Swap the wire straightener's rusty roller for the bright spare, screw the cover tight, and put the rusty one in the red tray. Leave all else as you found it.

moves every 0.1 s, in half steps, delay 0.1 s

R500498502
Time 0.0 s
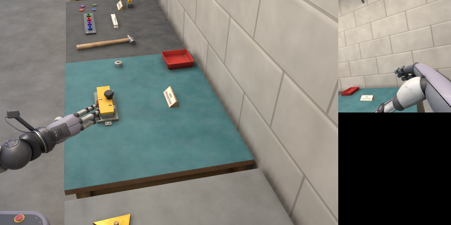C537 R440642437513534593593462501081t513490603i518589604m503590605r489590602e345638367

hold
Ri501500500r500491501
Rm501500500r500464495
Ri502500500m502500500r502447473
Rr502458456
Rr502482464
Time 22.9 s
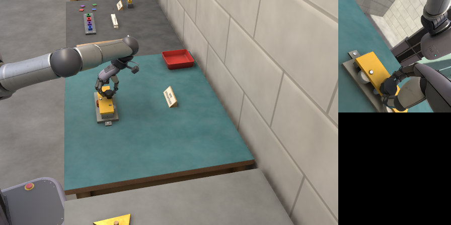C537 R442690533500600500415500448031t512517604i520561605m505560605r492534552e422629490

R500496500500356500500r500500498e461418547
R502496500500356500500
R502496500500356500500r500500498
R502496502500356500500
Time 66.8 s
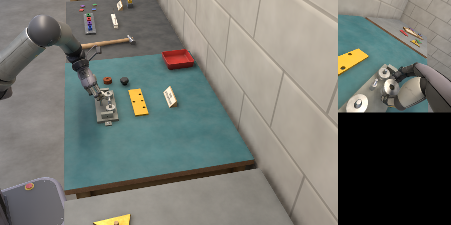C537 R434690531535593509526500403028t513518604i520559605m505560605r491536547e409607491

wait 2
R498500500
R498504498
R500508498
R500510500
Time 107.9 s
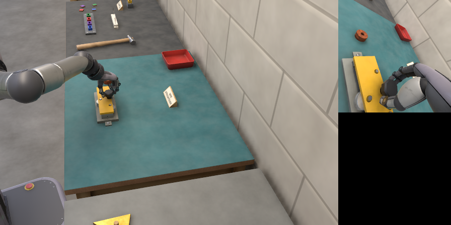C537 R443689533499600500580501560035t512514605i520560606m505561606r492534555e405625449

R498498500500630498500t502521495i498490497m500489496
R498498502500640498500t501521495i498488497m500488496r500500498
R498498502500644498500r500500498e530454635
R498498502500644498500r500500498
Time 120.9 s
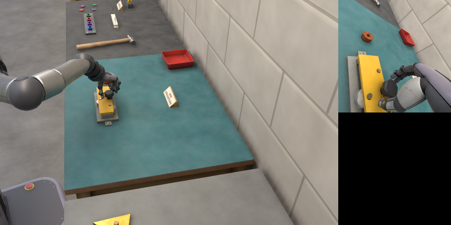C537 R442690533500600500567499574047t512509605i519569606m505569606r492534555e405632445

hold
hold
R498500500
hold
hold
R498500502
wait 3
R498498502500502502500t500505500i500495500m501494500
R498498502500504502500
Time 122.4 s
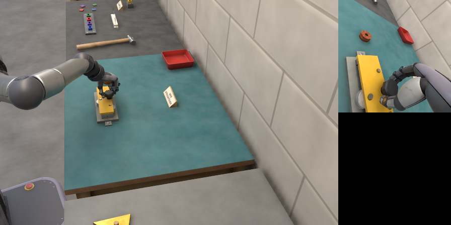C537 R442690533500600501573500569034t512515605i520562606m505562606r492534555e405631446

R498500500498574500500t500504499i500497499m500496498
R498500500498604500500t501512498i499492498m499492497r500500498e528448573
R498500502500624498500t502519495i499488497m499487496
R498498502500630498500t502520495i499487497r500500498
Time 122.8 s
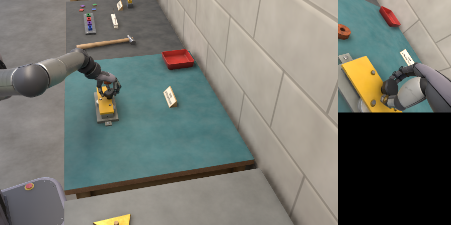C537 R442690533499600500597501522031t512517604i520561605m505561605r492534554e409623456

R498498500500632498500t502520495i498487497m500487496r500500498
R498498500500632498500r500500498
R496498500498632498500t502521494r500500498
R496498502498626498500r500500498
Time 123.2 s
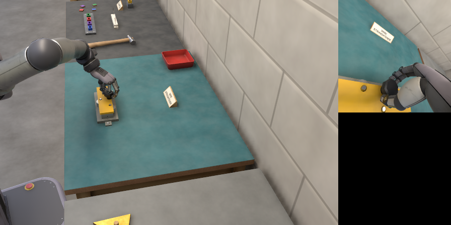C537 R443690533499600500585501447031t513517605i520560605m505560605r492534551e413615477

R496498502498588498500
R496498502500546498500r500500498
hold
hold
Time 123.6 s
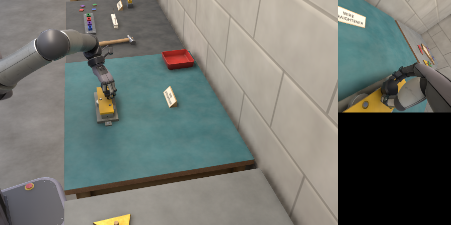C537 R443690533500600500558500418031t512517604i520560605m505561605r492534549e415615485

R496498502500500500500r500501498
hold
R496498502500506500500t503530490i498483495m499484494
R496498502500516500500t504532488i498482494m499483493r500501499
R496498502500530500500m499482493
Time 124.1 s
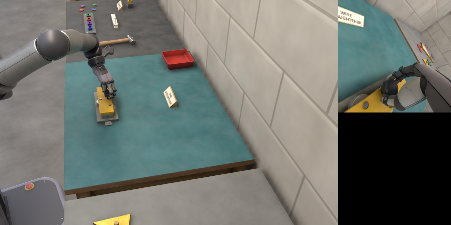C537 R442690533500600500556500417030t513517604i520560605m505561605r492535547e415616486

R496498500500542500500t504532488
R496498502500550500500i498482495
R496498500500554500500
R496498502500556500500
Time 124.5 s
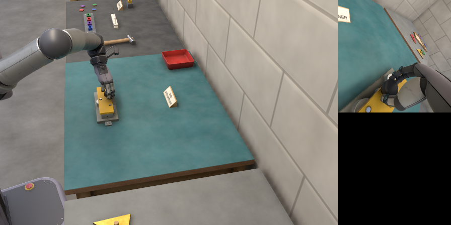C537 R442690533500600500533500406030t513518604i521560605m504560605r492536547e416617490

R496498502500556500500
R496498502500556500500
R496498502500556500500e499500522
R496498500500558500500
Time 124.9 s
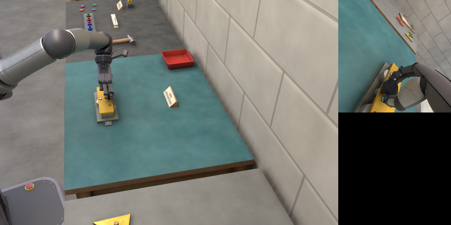C537 R443690533500600500500500400030t511518604i521560605m505561606r492536547e417618494

R496498502500558498500
R494498502500550498500
R494498502500538500500
R496498502500486500500t510532488
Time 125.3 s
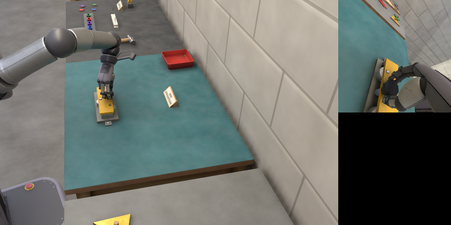C537 R443690533500600500469500405030t508518604i522559605m505561606r492536547e417619496

hold
Rt512532488i496482494
hold
hold
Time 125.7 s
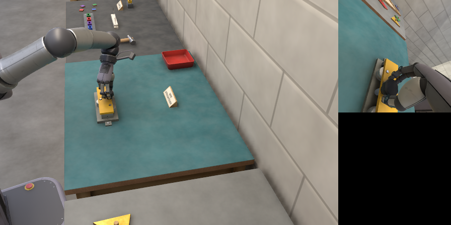C537 R442690533500600499478499402030t511518604i522559605m504560606r492536547e417619496

R498496500t504518496i497491498m500491497
R498496500500500500500t499500500i501500500m500499500
R498492502t500499500i500501500m500501500
R498486502t501498500i500503500m500502500
R498468502t501497500i500504500m500503500e488480502
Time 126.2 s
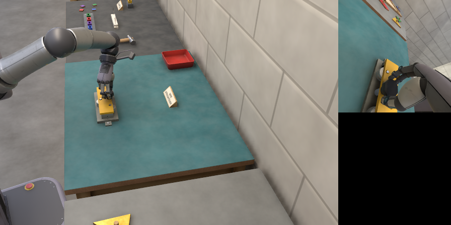C537 R443690533500600500478500402034t510515604i522561606m504562606r492536547e416618495

R496452506500496498500t501493499i500507499m500507499r500499502e478466505
R489452532502478492500t501493500i499507500m500508500r500499504e473460519
R482464562504458484500t501496500m501504500r500500505e471464533
R476480587507440478500t501499500i498502500m501501500r500499505
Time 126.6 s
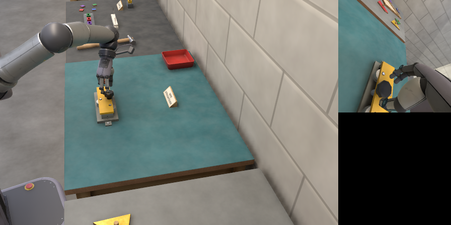C537 R442683536502600501485501401048t512509604i521569605m504570606r492535549e413612498

R473490601509430476500t501501500i499500500r500499504
R471496605509426474500r500499503
R471498607509426474500
R471500607509426474500r500500501
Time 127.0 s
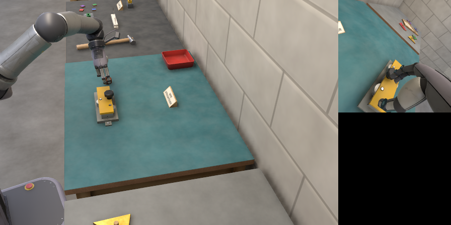C537 R438681553515599509526505404048t513509604i520569606m505570606r492534554e408609506

R473504605511426474500r500500501
R475526597509430476500
R478548585509438478500
R484566558506458486500
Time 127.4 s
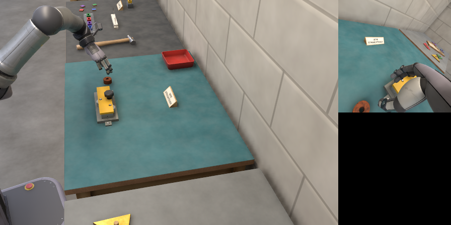C537 R434684571523595522565502424048t513509604i520569606m505570606r492534555e405609514

R491566532504478492500
R496546510
hold
R498506500
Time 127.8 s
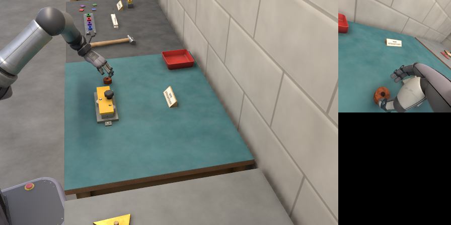C537 R433693577524593527575500434048t513509604i520569606m505570606r492534555e405612518

hold
hold
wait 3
R500496500
hold
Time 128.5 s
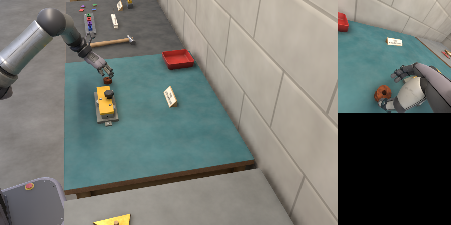C537 R433694577524593527575500433048t513509604i520569606m505570606r492534555e405612518

hold
hold
R498520504
R498540506
R498550506
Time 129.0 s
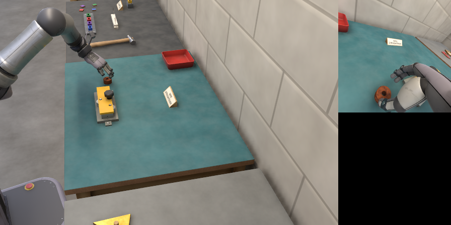C537 R433695577524593527575500433048t513509604i520569606m505570606r492534555e406614520

R498542504
R498524502
hold
R498502500
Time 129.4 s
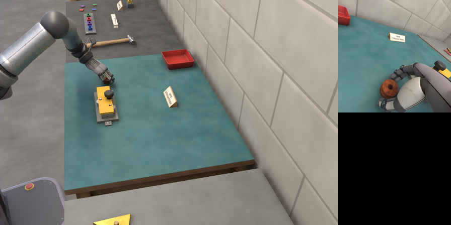C537 R433702578524593527575500433048t513509604i520569606m505570606r492534555e407617522

hold
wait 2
Rt500505501i500495500m500494500
Rt500505501
Rt500505500i500495500m500494500
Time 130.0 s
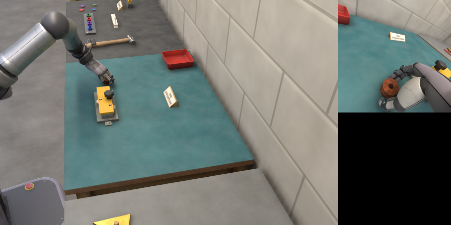C537 R433702578524593527575500433041t513512605i520566606m505565606r492534555e407617522

Rt500504500i500494500m500494500
Rt500505500i500494500m500494500
Ri500494500m500499500
Rt500501499i500499499m500498499
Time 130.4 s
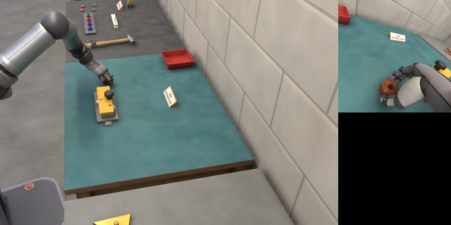C537 R433702578524593527575500433032t513516605i520560606m505561606r492534555e407617522

Rt500509498i499496499m500495498r500500499
Rt501517496i499492498m500491497r500500497
Rt502523494i499489497m500489496
R498496500
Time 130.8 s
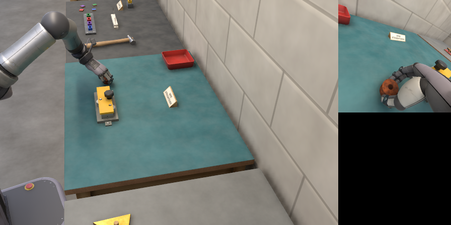C537 R433702578524593527575500433029t513518604i520559605m506559605r492534553e407617522

R498492500i498489497m499489496r500500498
R498478500m499489497r500500498
R500460500r500500498
R500434500
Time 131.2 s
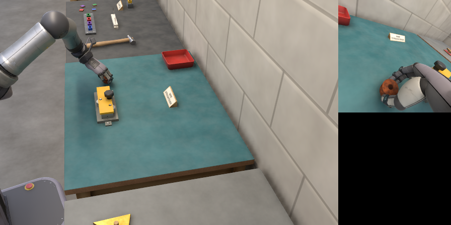C537 R433699578524593527575500433029t513518604i520559605m505559605r492534551e406615521

R498410500r500500498
R496404498
R496416500
R498442500r500501498
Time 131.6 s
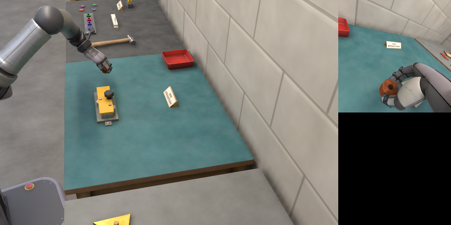C537 R433685577524593527575500433029t513518604i520559605m505559605r492534549e404609516

R500468502
R500486500
hold
Rr499501499
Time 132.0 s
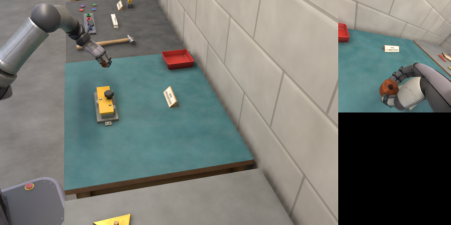C537 R433681578524593527575500433029t513518604i520559605m505559605r492535547e403607514

hold
B501500501
B508503506
B522509515
B536516525
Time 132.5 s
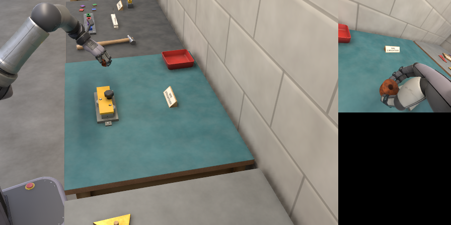C537 R434680582524593528576500435029t513518604i520559605m505559605r491536546e406607519

B545520532
B549522534
B547520532
B538517527
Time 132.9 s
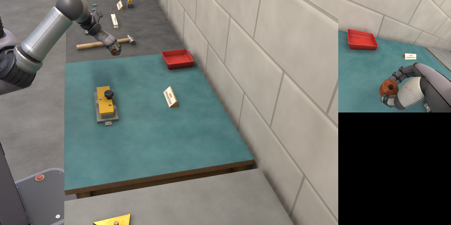C537 R441681612521593530582500443029t513518604i520559605m505559605r491536546e419607545

B525511519
B511505508
hold
hold
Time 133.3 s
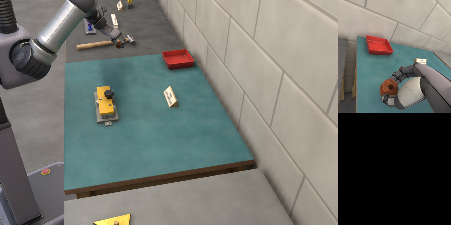C537 R442681621520593530584500445029t513518604i520559605m505559605r491536546e422607554

hold
hold
hold
hold
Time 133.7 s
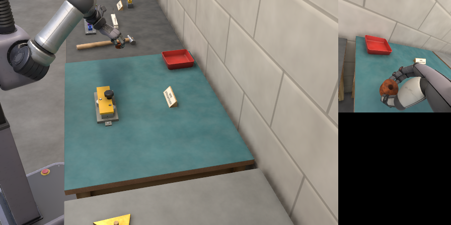C537 R442681621520593531584500445029t513518604i520559605m505559605r491536546e422607554

hold
R522498499
R552502499
R586504498
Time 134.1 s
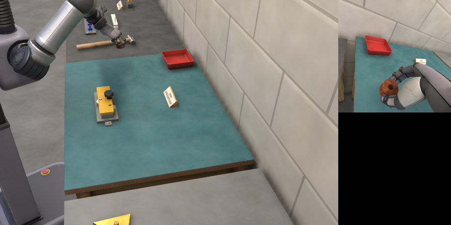C537 R446681621520593531584500445029t513518604i520559605m505559605r491536546e423608553

R608506499
R620504497
R624504497
R626504497
